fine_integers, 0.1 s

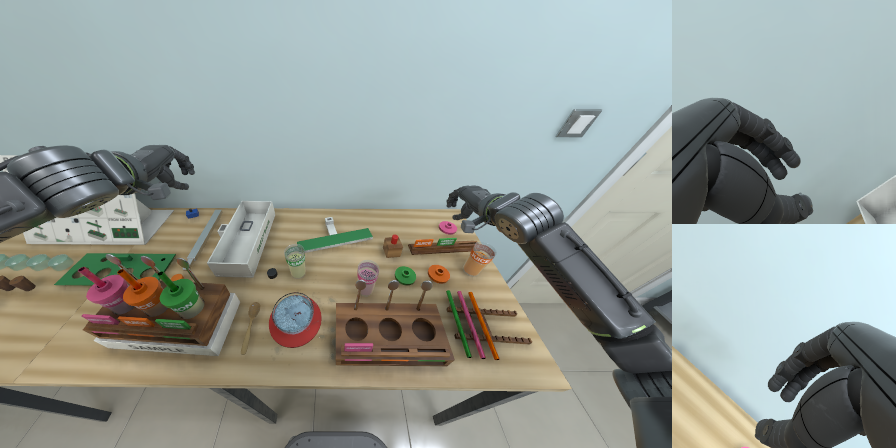R 589 -308 225, 44 0 -90, 90 8 43, 22, tips 12 22 105, 20 56 105, 6 57 105, -8 34 55, -18 33 50. L 549 319 346, 52 -1 -86, -86 -1 -52, 20, tips 12 -23 105, 20 -56 105, 5 -56 105, -8 -34 56, -18 -33 50. Base. Head 0 43. Camera 137 0 599, 73 0 -68, 0 -100 0
58921,-30841,22534,18867,20428,4382,2154,1238,2231,10469,1962,5629,10529,572,5661,10508,-835,3390,5513,-1796,3276,4980,54943,31934,34623,-19240,19116,-5404,2038,1249,-2274,10480,1986,-5590,10537,513,-5554,10495,-822,-3405,5551,-1798,-3308,4988,0,0,0,16,7501

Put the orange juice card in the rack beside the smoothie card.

58805,-30791,22636,18855,20418,4383,2153,1255,2268,10394,1958,5594,10460,569,5667,10505,-839,3406,5517,-1739,3299,4957,54816,32014,34684,-19244,19104,-5428,2084,1245,-2284,10480,2010,-5619,10535,511,-5560,10492,-824,-3426,5581,-1732,-3227,4911,-11,13,2,27,7501
